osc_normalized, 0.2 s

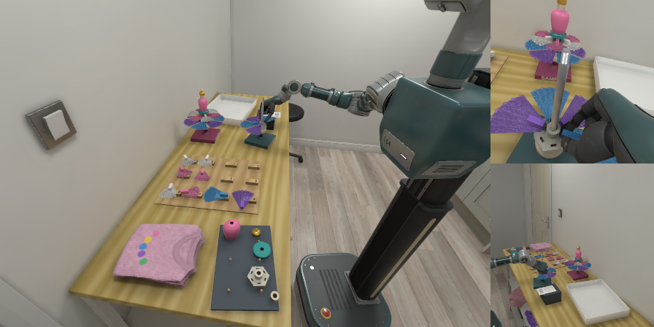R 388 -569 118, 26 34 -90, 85 -52 5, 0, tips 15 35 124, 16 57 126, 7 44 65, -10 42 58, -22 41 53. Base. Camera 555 506 634, -6 -80 -60, -100 5 2

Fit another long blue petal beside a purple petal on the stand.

[0.022, -0.012, 0.000, 0.004, 0.002, 0.216, 1.00, 0.000, 0.000, 0.000, 0.000, 0.000, 0.000, 0.000, 0.000, 0.000, 0.000, 0.000, 0.000, 0.000, 0.000, 0.000, 0.000, 0.000, 0.000]
